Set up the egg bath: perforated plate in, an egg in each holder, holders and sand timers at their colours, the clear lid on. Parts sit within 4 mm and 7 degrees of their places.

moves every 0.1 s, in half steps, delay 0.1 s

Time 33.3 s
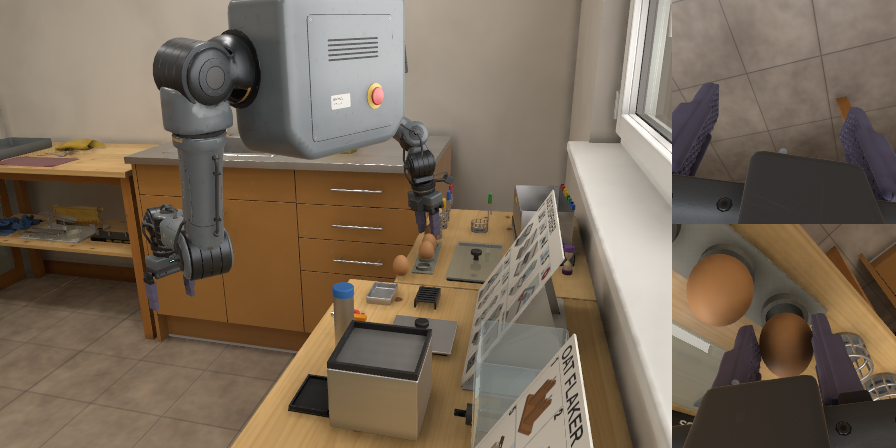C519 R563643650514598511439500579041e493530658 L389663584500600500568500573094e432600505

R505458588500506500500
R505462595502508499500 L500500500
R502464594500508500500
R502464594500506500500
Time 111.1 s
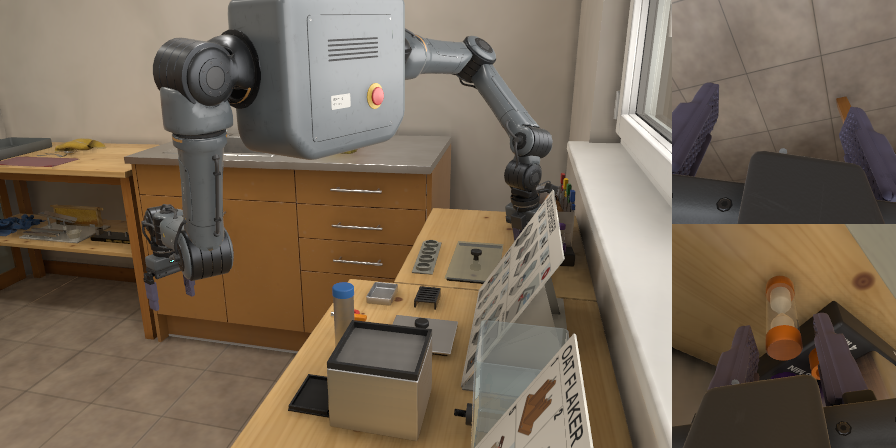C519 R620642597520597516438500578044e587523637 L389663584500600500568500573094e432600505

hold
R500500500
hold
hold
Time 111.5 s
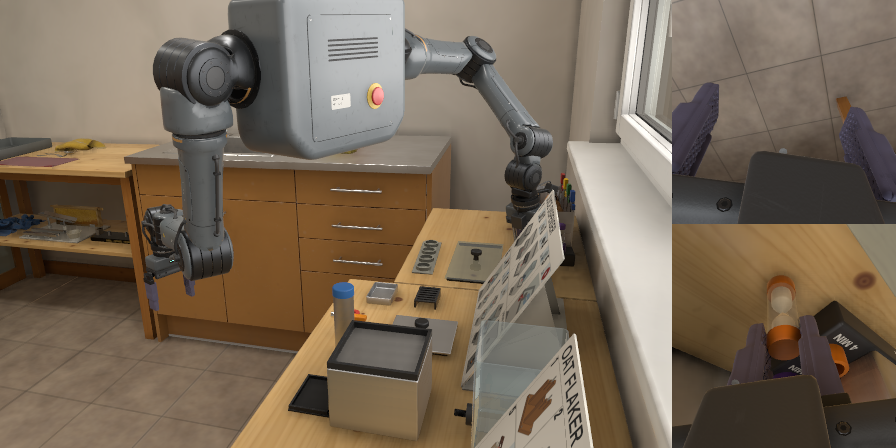C519 R620642597520597516438500578024e587523637 L389663584500600500568500573094e432600505

hold
R500482500500496500500
R501462502500490500500
R503446510500480500500
R506438524500472500500
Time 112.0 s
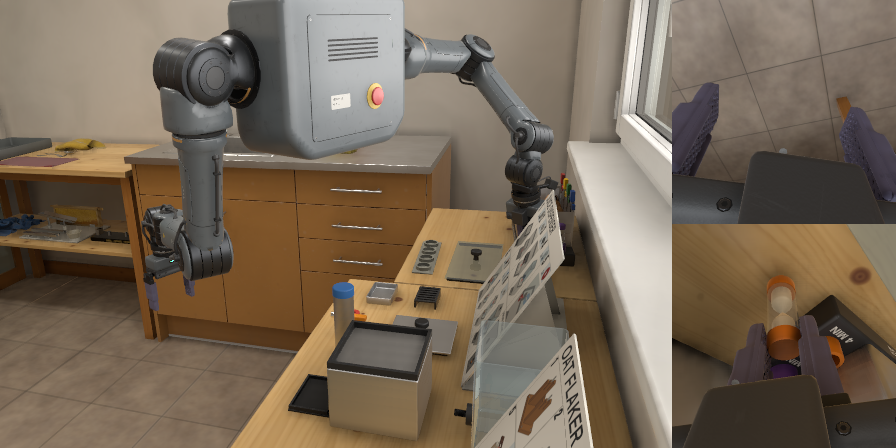C519 R620636598519597517433500575024e585521639 L389663584500600500568500573094e432600505

R512444541501470502500
R517456555501470502500
R523474563500470500500
R527488560500470500500
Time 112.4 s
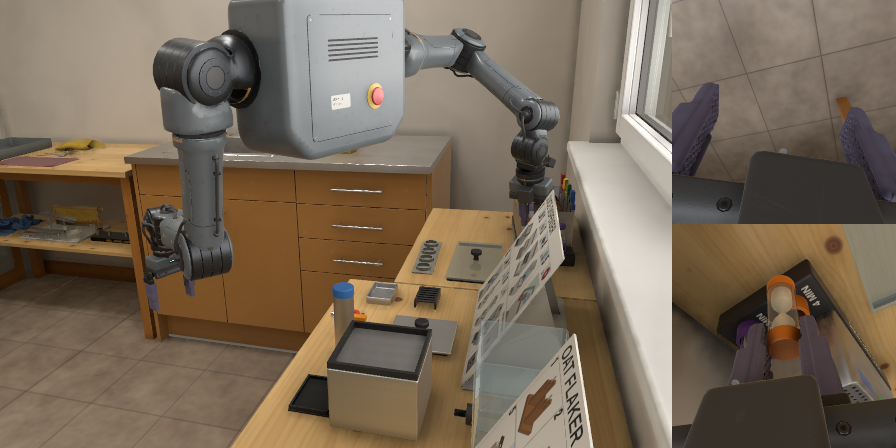C519 R624625607515597521418500557024e580516644 L389663584500600500568500573094e432600505

R523506540500476500500
R519516515502484499500
R508514501502492499500
hold
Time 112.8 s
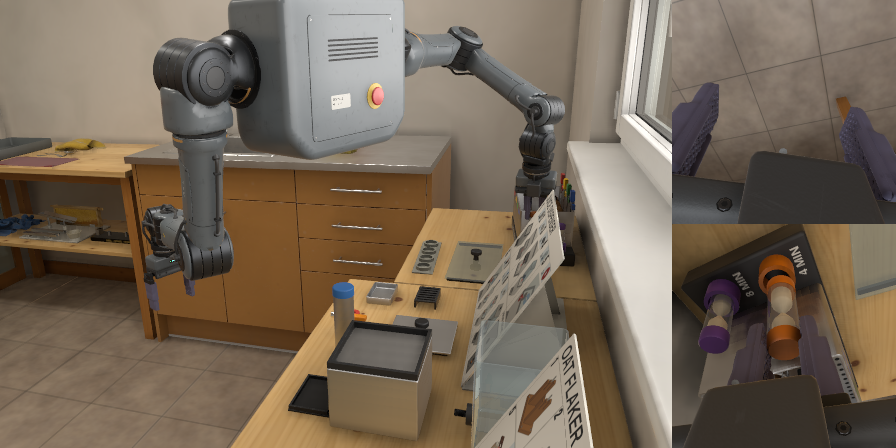C519 R628627615511597524410500543024e581517643 L389663584500600500568500573094e432600505

R500500500
hold
R502500499
R501504502
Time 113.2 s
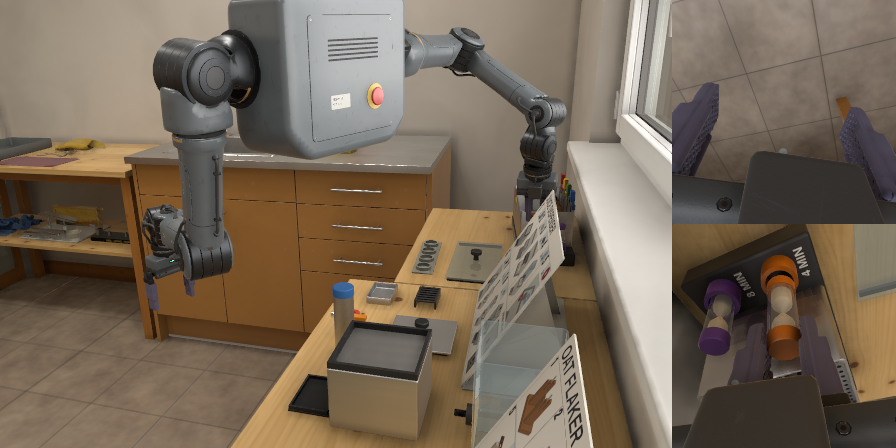C519 R628627615511596524410500543024e581517643 L389663584500600500568500573094e432600505

R500508503
R500510503
R500510500
R502510499
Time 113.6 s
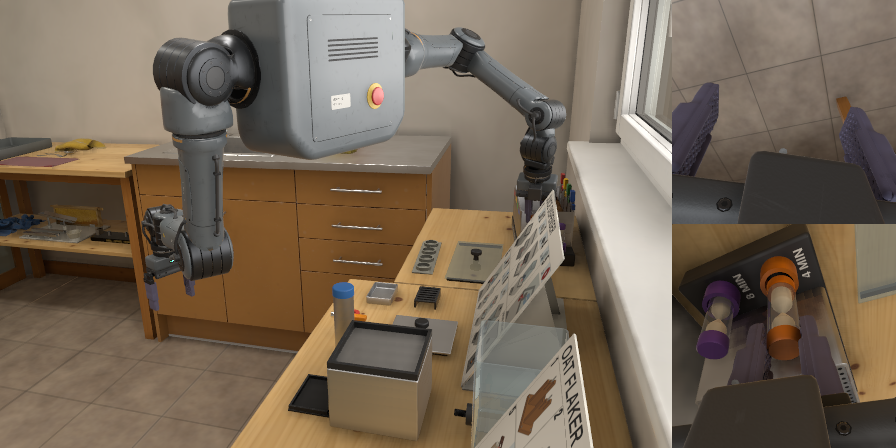C519 R628629615511596524410500543024e582518643 L389663584500600500568500573094e432600505

R500512500
R498512501
R500510500
R500510500
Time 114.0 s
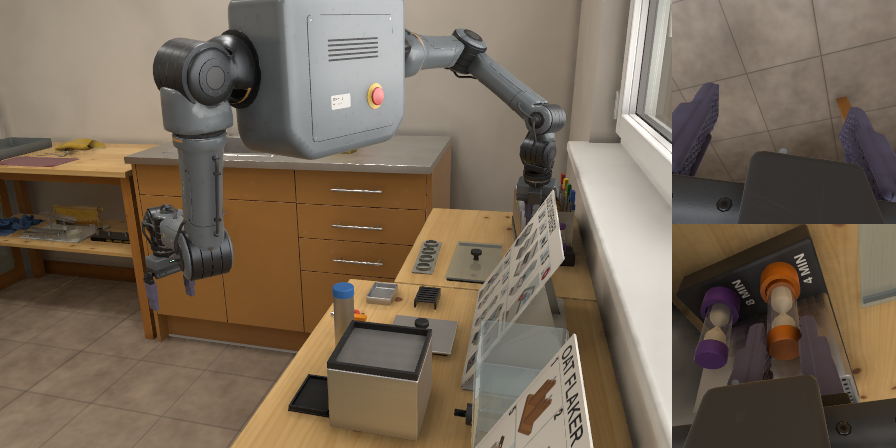C519 R628631615511597524410500543024e583518642 L389663584500600500568500573094e432600505

R500510500
R500510500
hold
hold
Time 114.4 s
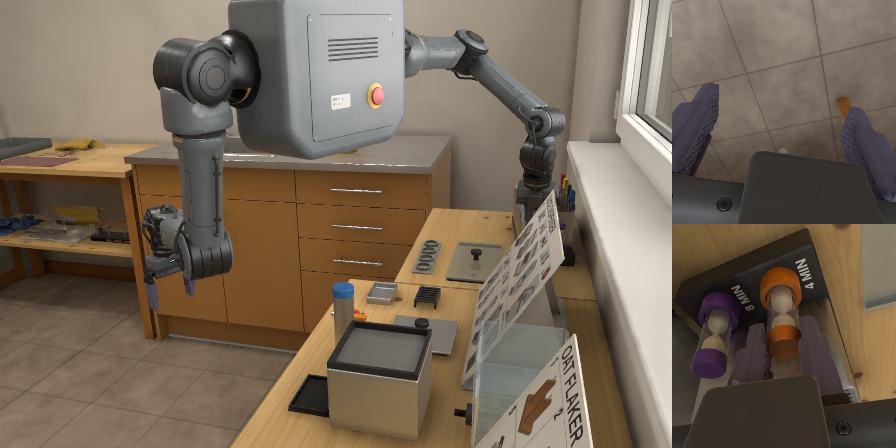C519 R628633615511596524410500543024e583519641 L389663584500600500568500573094e432600505

R500500500500500500510
hold
hold
hold
hold
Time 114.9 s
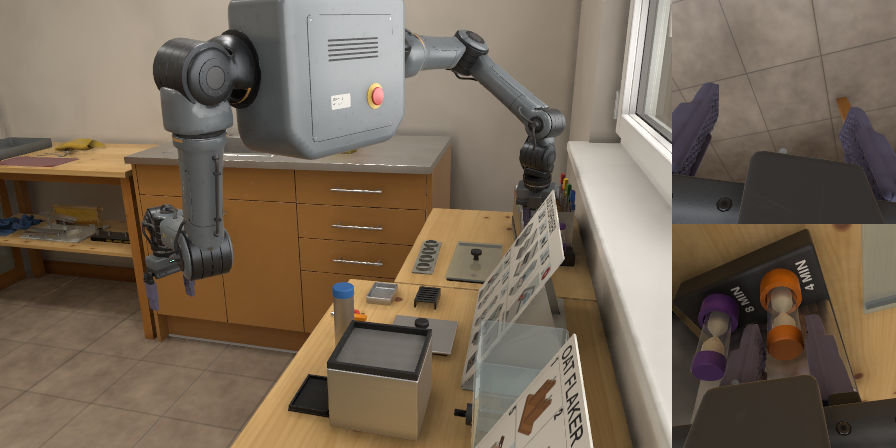C519 R628633615511596524410500543034e583519641 L389663584500600500568500573094e432600505

hold
R499480496
R492464493500502500504
R469466493498508501500
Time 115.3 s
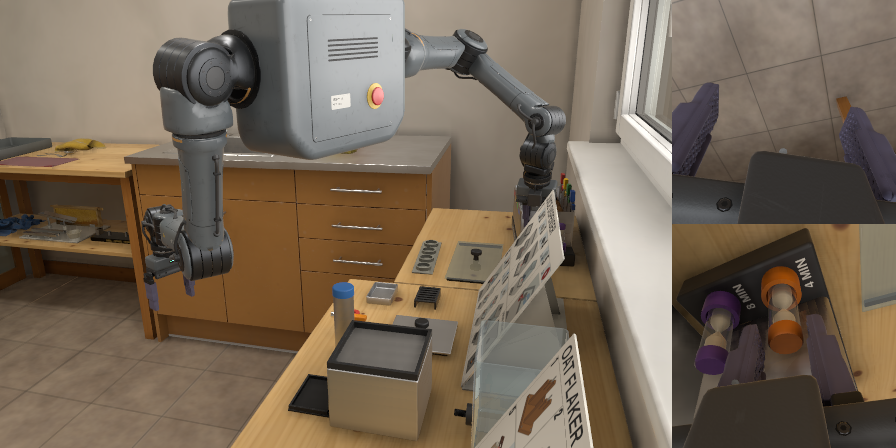C519 R628629614512596524410500544038e582518643 L389663584500600500568500573094e432600505

R442480494497516502504
R422496497497522502500
R412510500498522501503
R409516500498522501500
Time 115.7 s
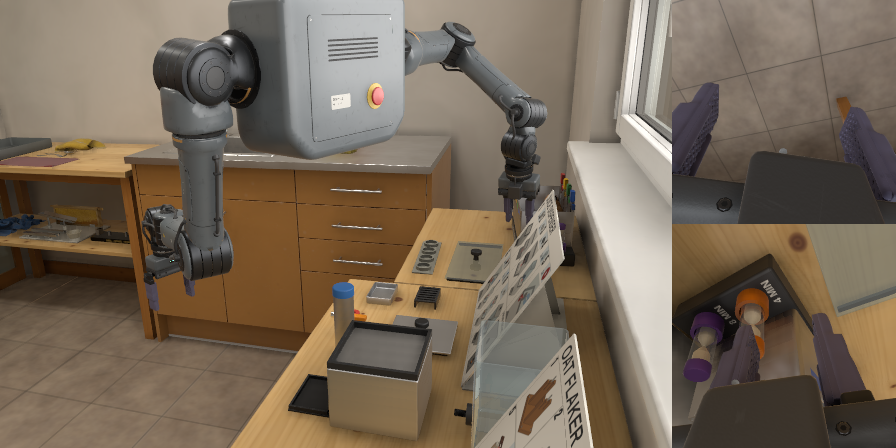C519 R612628613514597520417500556045e574512649 L389663584500600500568500573094e432600505

R409516500497522502504
R410518501497522502500
R414522501497522502500
R442530500497518502500
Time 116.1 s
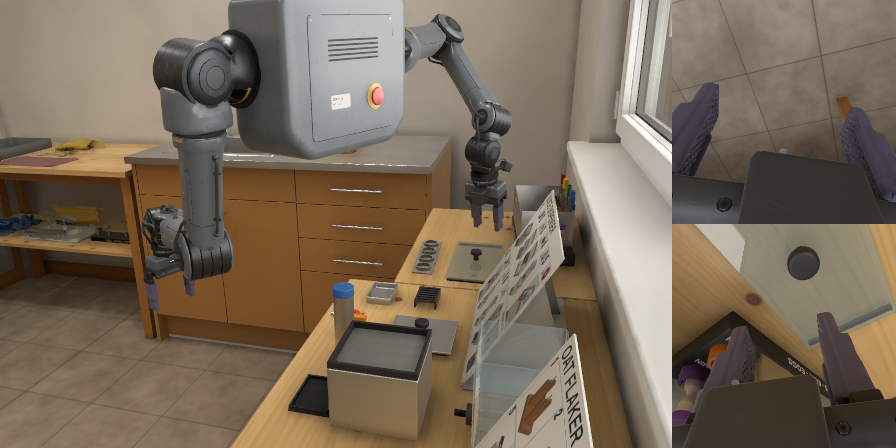C519 R592632613515598516428500570049e568508652 L389663584500600500568500573094e432600505

R472534499498514501500
R493522501
hold
hold
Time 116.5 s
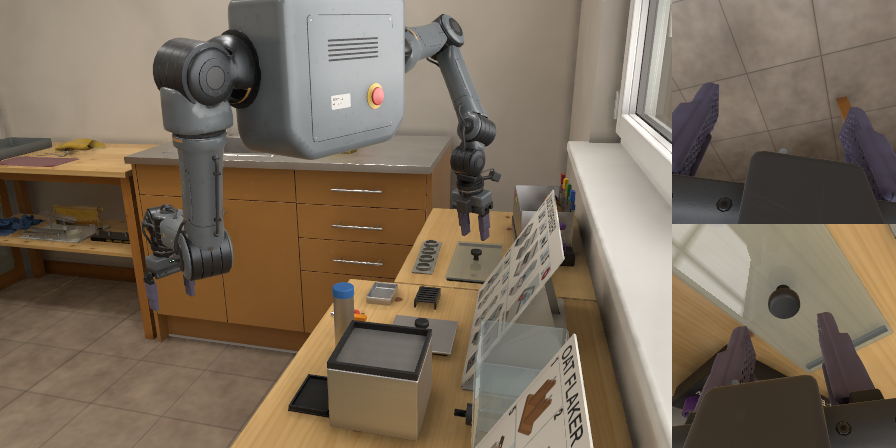C519 R588637614516598514433500574049e570509652 L389663584500600500568500573094e432600505

R500500500
hold
hold
R501518502500502500500
R504540502
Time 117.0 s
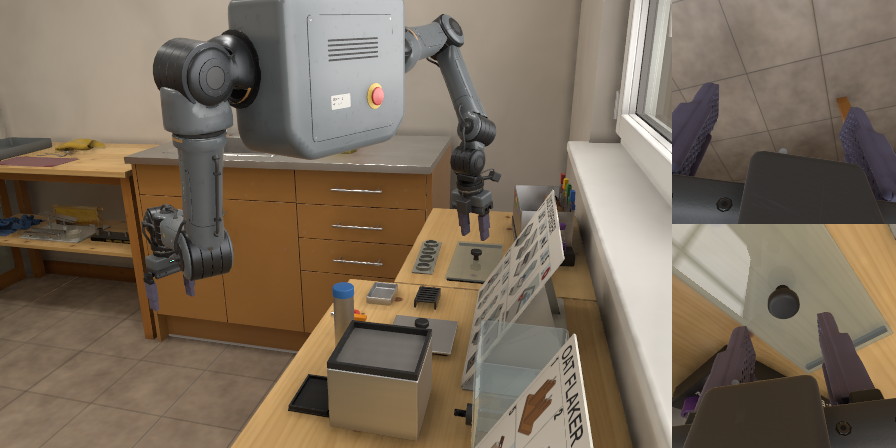C519 R588638614516598514433500574049e571510651 L389663584500600500568500573094e432600505

R506552505
R506554505
R505542506
R504528505
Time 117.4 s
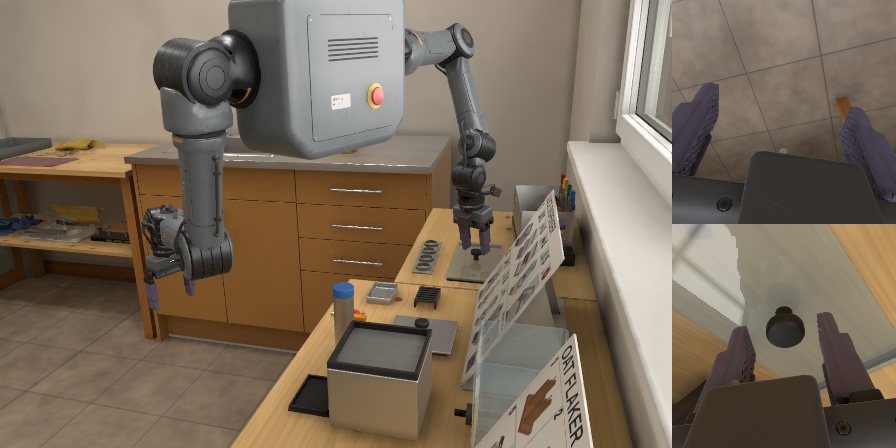C519 R590649615516598514433500575049e577516647 L389663584500600500568500573094e432600505

R502514503
hold
hold
R500500500500500500471
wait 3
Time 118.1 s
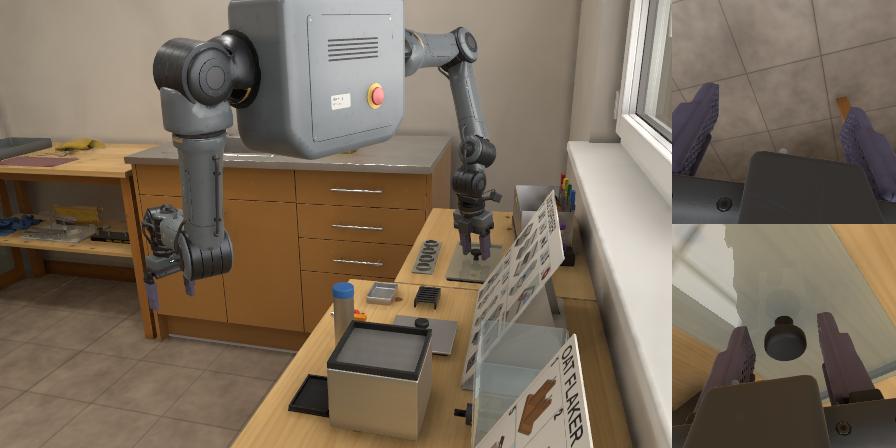C519 R590651615516598514433500575049e578517646 L389663584500600500568500573094e432600505

hold
hold
hold
hold
R500476500
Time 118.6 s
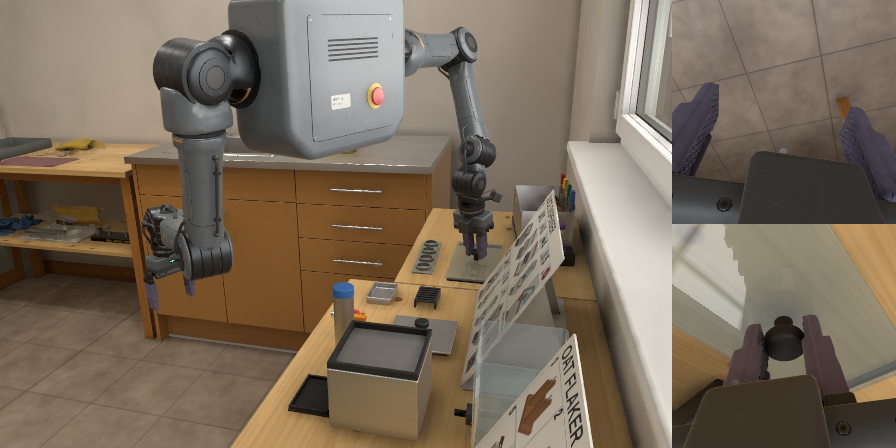C519 R590651615516598514433500575029e578517646 L389663584500600500568500573094e432600505

R501450502
R504422505500498500500
R510400510
R520396522500496500500
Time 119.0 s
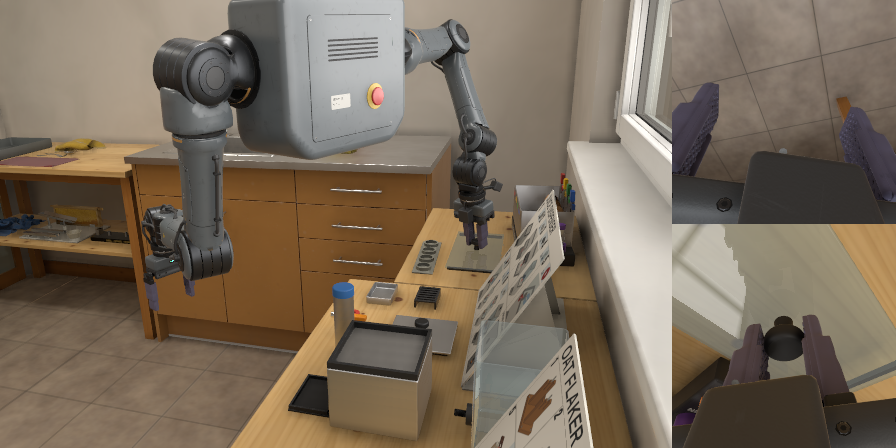C519 R590638616516598514433500574029e567507653 L389663584500600500568500573094e432600505

R530404535
R544418550500498500500
R556434563500496500500
R565452571e465488510
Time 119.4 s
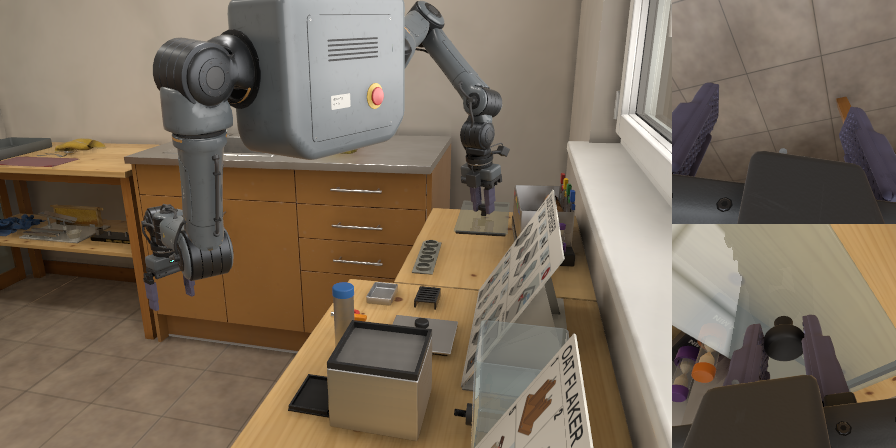C519 R598618625515598514431500573029e553497658 L389663584500600500568500573094e432600505

R570468577502498499500e484498505
R572478581502496499500
R574484579
R581492572500498500500
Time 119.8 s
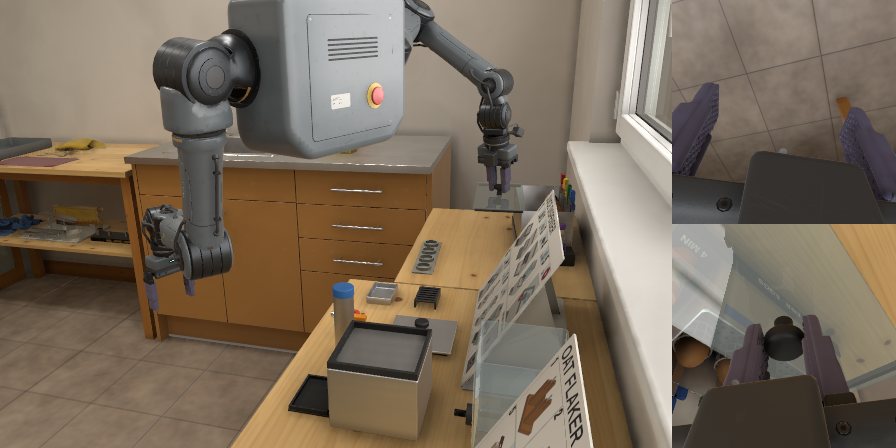C519 R614611642514598515429500571029e552498658 L389663584500600500568500573094e432600505

R587500564502498499500
R595510545502496499500
R598520525
R583524506502498499500
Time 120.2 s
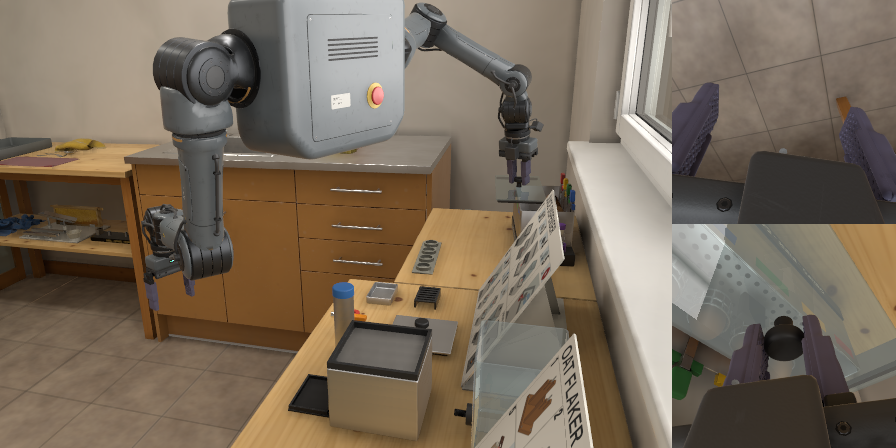C519 R634612654514598515428500569029e565505654 L389663584500600500568500573094e433600505

R560522496
R532514496
hold
hold
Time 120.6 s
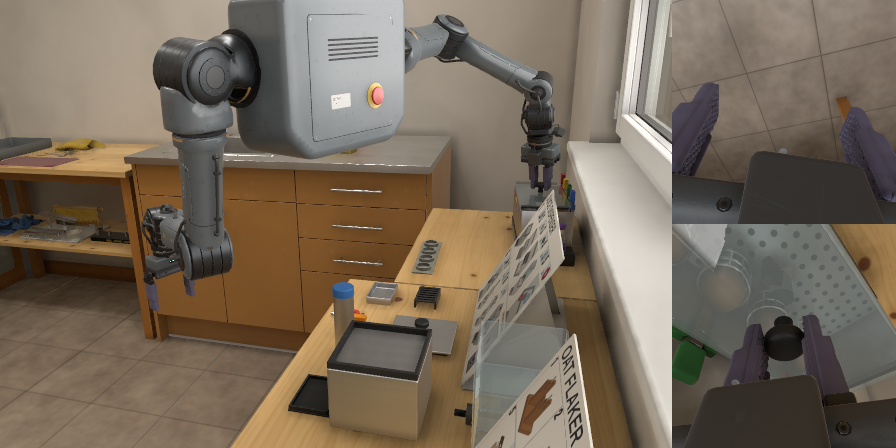C519 R645616654514598516427500569029e572509650 L389663584500600500568500573094e433600505

hold
R500502500
R500508500500500503500
R500512500
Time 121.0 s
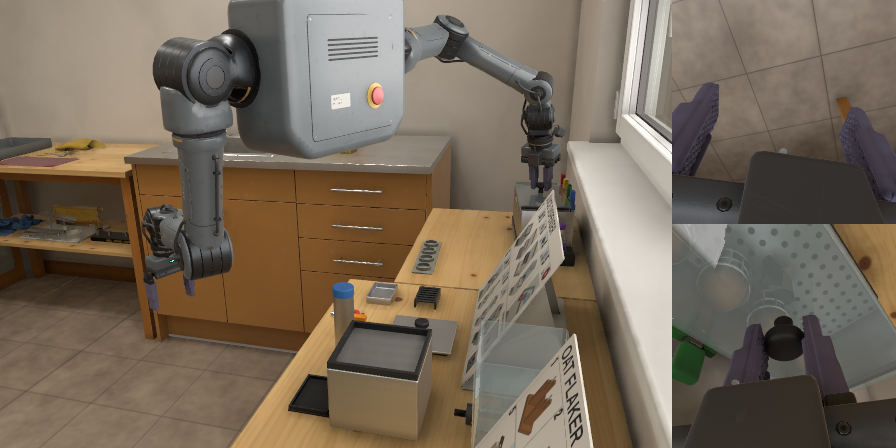C519 R645617655514598516427499569029e573510650 L389663584500600500568500573094e432600505

R500510500
R498506501
hold
hold
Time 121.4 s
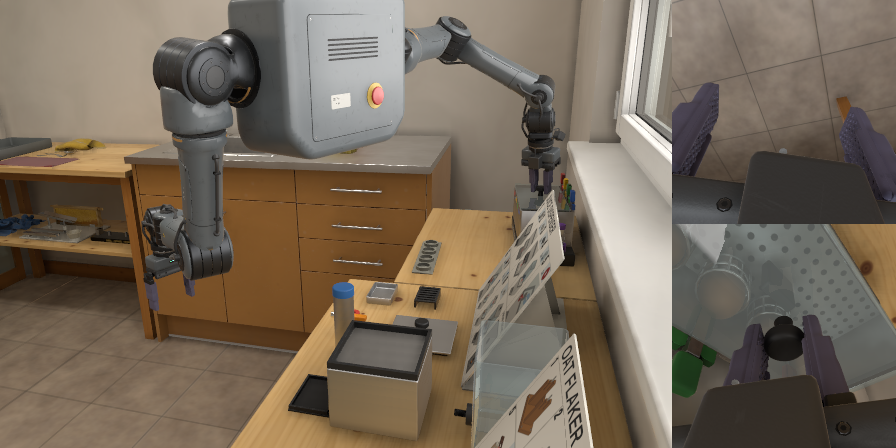C519 R645619654513598516427499568029e574510649 L389663584500600500568500573094e432600505

R500498500
R500500500500500500515
hold
hold
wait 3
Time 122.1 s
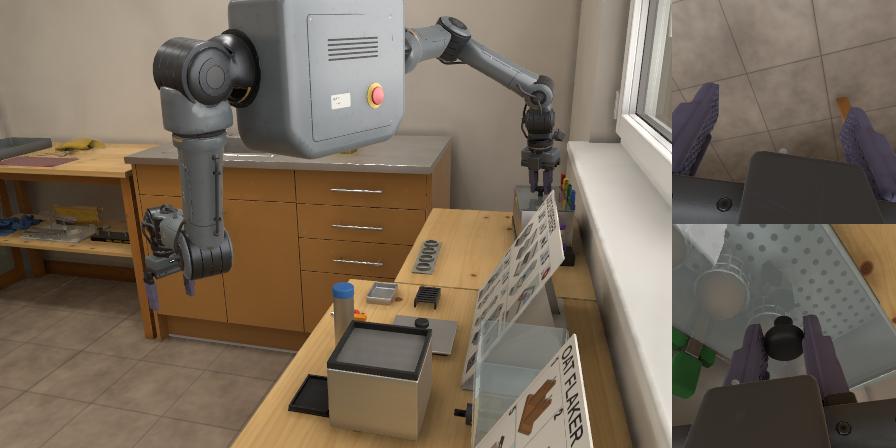C519 R645619655513598516427499568042e574510649 L389663584500600500568500573094e432600505

hold
hold
R498478497
R494456495
R482440499
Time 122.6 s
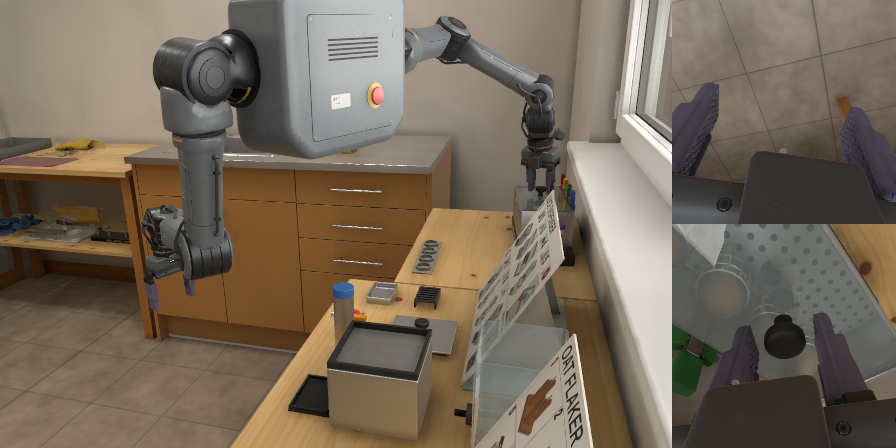C519 R644616654513598516427499568044e571508650 L389663584500600500568500573094e432600505

R467432503
R444434513
R429440522
R435450520
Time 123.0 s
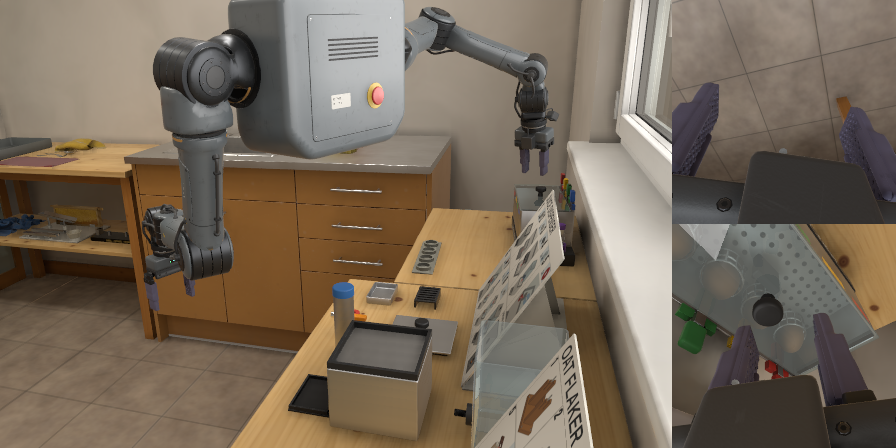C519 R635601656514598516427499568044e558500656 L389663584500600500568500573094e432600505

R456462511
R479478506
R494494502
hold
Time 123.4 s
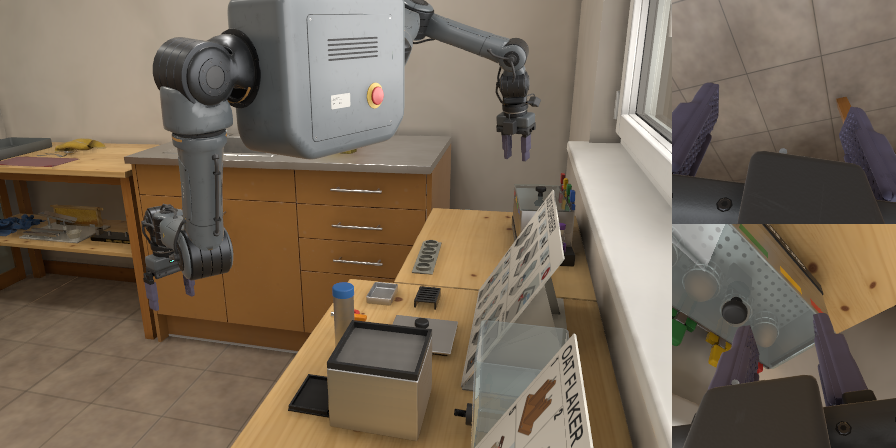C519 R627594658514598516427499568044e551496658 L389663584500600500568500573094e432600505

hold
hold
hold
hold
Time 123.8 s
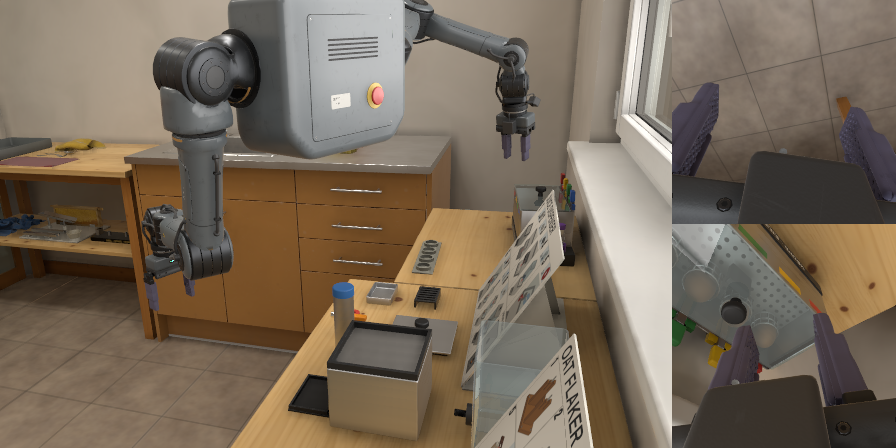C519 R627594658513598516427499568044e551496658 L389663584500600500568500573094e432600505

hold
hold
hold
hold
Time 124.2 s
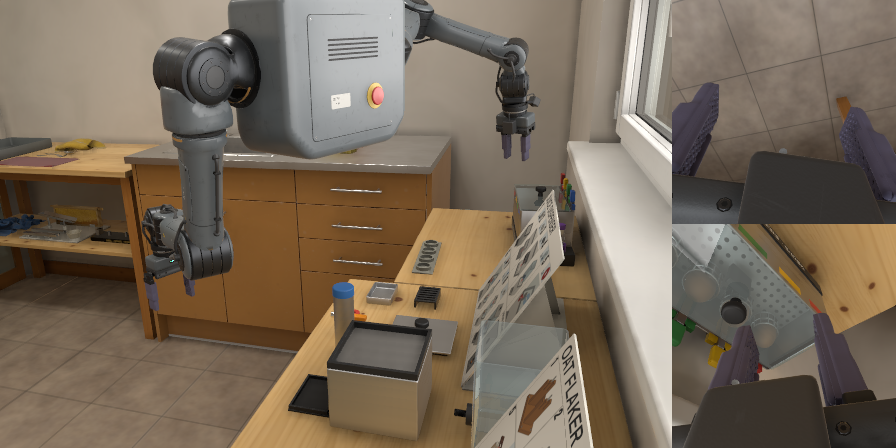C519 R627594658513598516427499568044e551496658 L389663584500600500568500573094e432600505

done
